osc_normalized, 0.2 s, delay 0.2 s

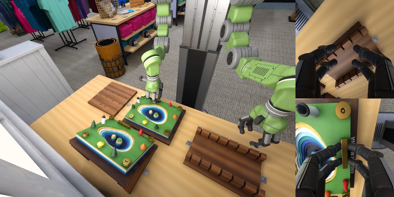R 425 -71 65, -1 -1 -100, -100 -4 1, 8, tips 19 -12 146, 18 12 146, -18 12 146, -18 -12 146. L 475 390 131, 0 -1 -100, 67 74 -1, 34, tips 18 25 147, 18 -25 147, -18 -24 146, -18 24 146. Base. Camera 873 235 622, -55 -44 -71, -54 83 -10

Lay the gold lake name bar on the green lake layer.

[0.000, 0.000, 0.000, 0.000, 0.000, 0.000, 0.78, 0.000, -0.016, 0.002, 0.000, 0.023, 0.003, 0.000, 0.022, 0.002, 0.000, -0.020, 0.004, 0.000, 0.000, 0.000, 0.000, 0.000, 0.000, 0.47, 0.000, 0.000, 0.000, 0.000, 0.000, 0.000, 0.000, 0.000, 0.000, 0.000, 0.000, 0.000, 0.000, 0.000, 0.000]
